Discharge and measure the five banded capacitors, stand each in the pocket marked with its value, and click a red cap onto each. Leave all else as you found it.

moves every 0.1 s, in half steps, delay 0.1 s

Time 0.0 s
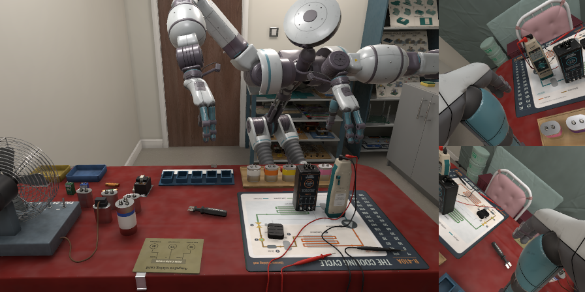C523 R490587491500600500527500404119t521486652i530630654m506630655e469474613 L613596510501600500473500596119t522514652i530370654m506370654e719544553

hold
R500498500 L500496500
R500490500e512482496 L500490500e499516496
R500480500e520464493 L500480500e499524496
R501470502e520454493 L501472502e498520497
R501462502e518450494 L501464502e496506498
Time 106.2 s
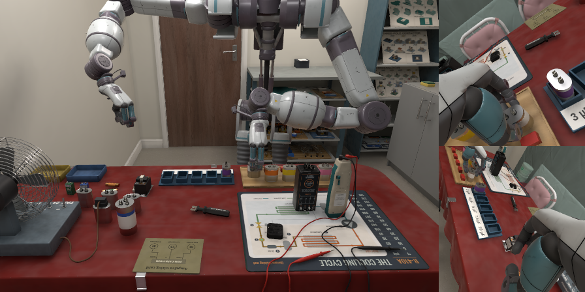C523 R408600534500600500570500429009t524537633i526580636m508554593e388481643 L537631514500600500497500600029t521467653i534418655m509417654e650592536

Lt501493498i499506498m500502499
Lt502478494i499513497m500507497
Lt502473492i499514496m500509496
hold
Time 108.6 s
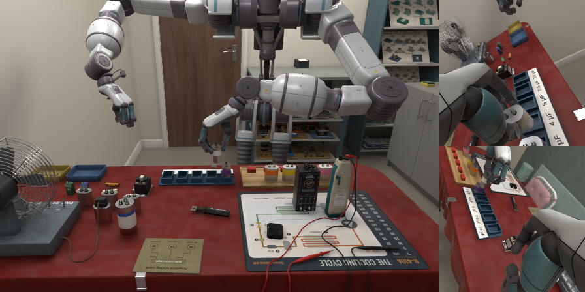C523 R408600534500600500570500429009t524537633i526580636m508554593e388481643 L498611509501600499599499514025t521465653i533420655m508419654e637563495

L482570499504522502500
L493562498
L500540500
hold
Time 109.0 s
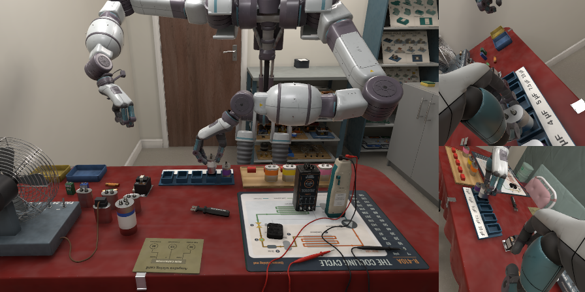C523 R408600534500600500570500429009t524537633i526580636m508554593e388481643 L494623509501600501600499501025t521465653i533420655m508419654e632562493

hold
hold
L500502500501496502500
L503504500502488503500
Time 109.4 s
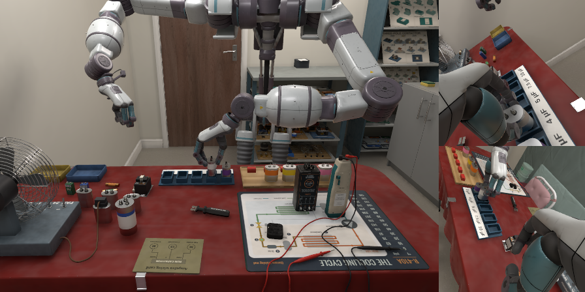C523 R408600534500600500570500429009t524537633i526580636m508554593e388481643 L494624509500600501600500501025t521465653i533420655m508419654e633563494

L504508499502486503500
L504510499
L502512499
L500514500
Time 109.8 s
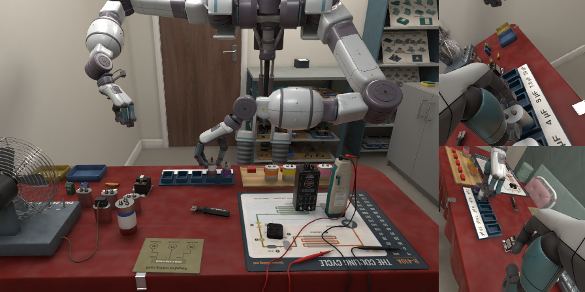C523 R408600534500600500570500429009t524537633i526580636m508554593e388481643 L495626509498600502600502508025t521465653i533420655m508419654e635566497

L500498500
hold
hold
hold
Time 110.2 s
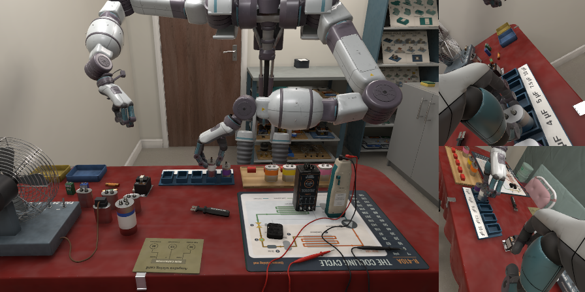C523 R408600534500600500570500429009t524537633i526580636m508554593e388481643 L494625509498600502600502508025t521465653i533420655m508419654e635566497

hold
hold
hold
L500502500
L500504500
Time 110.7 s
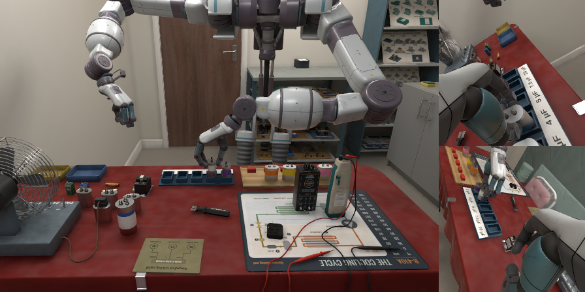C523 R408600534500600500570500429009t524537633i526580636m508554593e388481643 L494626509498600502600502508025t521465653i533420655m508419654e635566497

L501506502t506467488i498519493
L501506502
hold
L500502500
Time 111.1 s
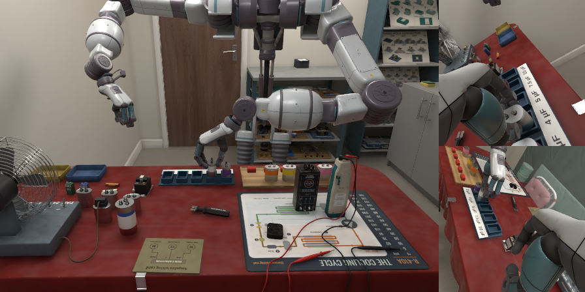C523 R408600534500600500570500429009t524537633i526580636m508554593e388481643 L494627509498600502600502508025t521465653i534420655m509419654e635567497

L500502500
L500504500
L500504500
L500506500
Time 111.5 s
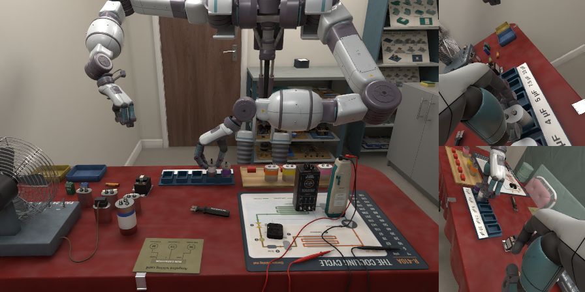C523 R408600534500600500570500429009t524537633i526580636m508554593e388481643 L494627509498600502600502508025t521465653i534420655m509419654e634567497

hold
L501504502
L501506502
hold
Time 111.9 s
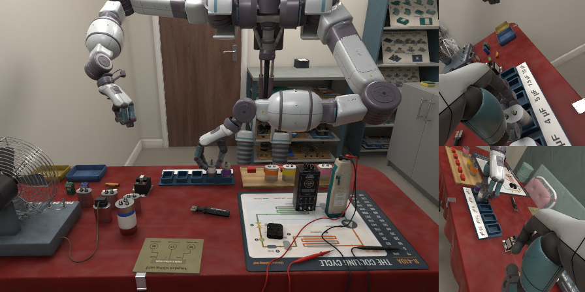C523 R408600534500600500570500429009t524537633i526580636m508554593e388481643 L494628509498600502600502508025t521465653i534420655m509419654e634567498

L500506500
L500506500
hold
hold
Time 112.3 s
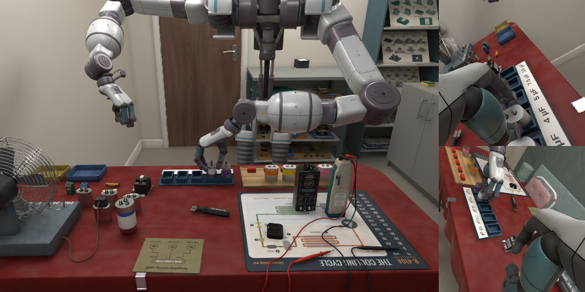C523 R408600534500600500570500429009t524537633i526580636m508554593e388481643 L494630509498600502600502508025t521465653i534420655m509419654e634568498

L500502500
L501504502
L501506502
hold
L500506500
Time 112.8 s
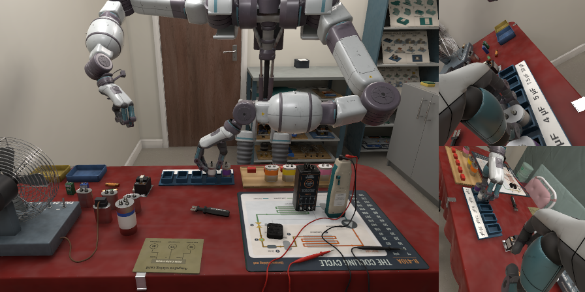C523 R408600534500600500570500429009t524537633i526580636m508554593e388481643 L494630509498600502600502508025t521465653i534420655m509419654e634568498

hold
hold
hold
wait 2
L503500500
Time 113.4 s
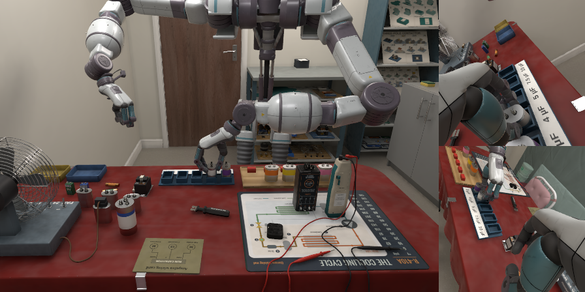C523 R408600534500600500570500429009t524537633i526580636m508554593e388481643 L494631509498600502600502508025t521465653i534420655m509419654e634568498

L502500499
L499498498
L500498500t507467488i496520493
L501500502
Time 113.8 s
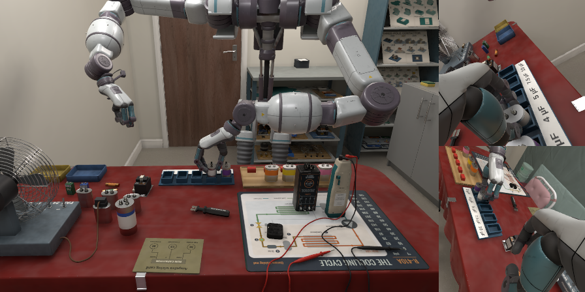C523 R408600534500600500570500429009t524537633i526580636m508554593e388481643 L494631509498600502600501508025t521465653i534420655m509419654e634568498

L501502502
L501504502
L500506500
hold
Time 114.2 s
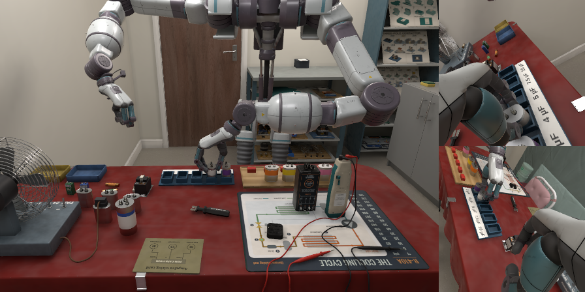C523 R408600534500600500570500429009t524537633i526580636m508554593e388481643 L494631509498600502600502508025t522465653i533419655m508420654e634568498

L501506502
L500504503
L501502504
L502500503t505467488m500514494
L504498502
L501500502
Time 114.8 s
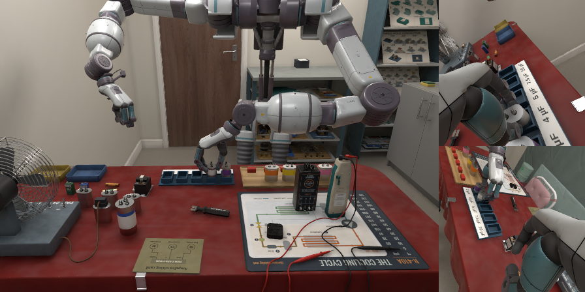C523 R408600534500600500570500429009t524537633i526580636m508554593e388481643 L494631509498600502600502508025t522465653i532419655m508420654e634568498

L498502501
L498504501
hold
L500506503
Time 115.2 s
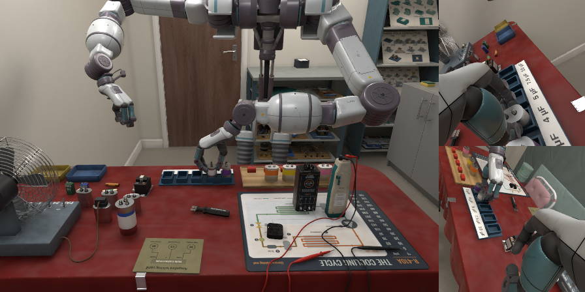C523 R408600534500600500570500429009t524537633i526580636m508554593e388481643 L494631509498600502600502508025t522465653i532419655m509420654e634568499

L501504502
L503502500
hold
L501502502
hold
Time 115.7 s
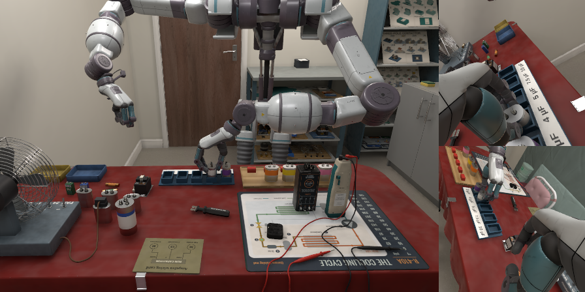C523 R408600534500600500570500429009t524537633i526580636m508554593e388481643 L494631509498600502600502508025t522465653i532419655m509420654e634568498

L500504500
L500506500
Lt504467488m499513494
L502502499
L503502498
L504502495
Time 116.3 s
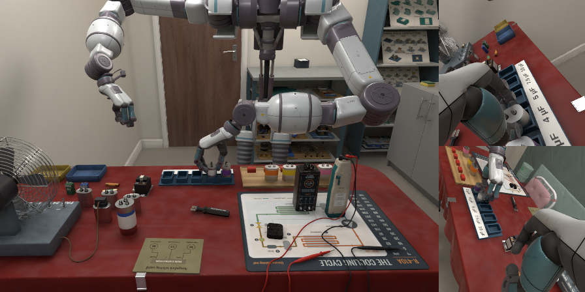C523 R408600535500600500570500429009t524537633i526580636m508554593e388481643 L494631509498600502600501508025t522465653i532419655m508420654e634568498

L501498494
L500500497
L500502500
L501504502
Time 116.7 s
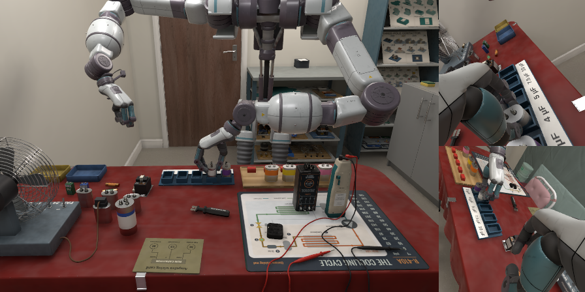C523 R408600534500600500570500429009t524537633i526580636m508554593e388481643 L494631508498600502600502508025t522465653i532419655m508420654e634568498

L500506500
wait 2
L500504500
L497502500
hold
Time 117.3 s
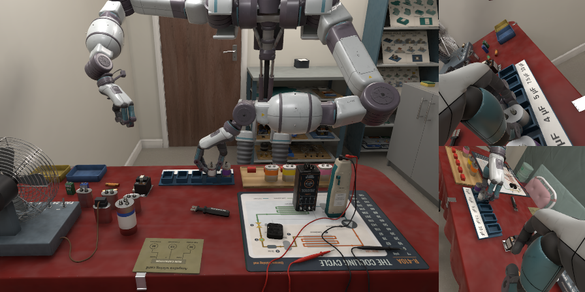C523 R408600534500600500570500429009t524537633i526580636m508554593e388481643 L494631508498600502600501508025t522465653i532419655m508420654e634568498

L497500502t503467489
hold
L497498502
L496496505
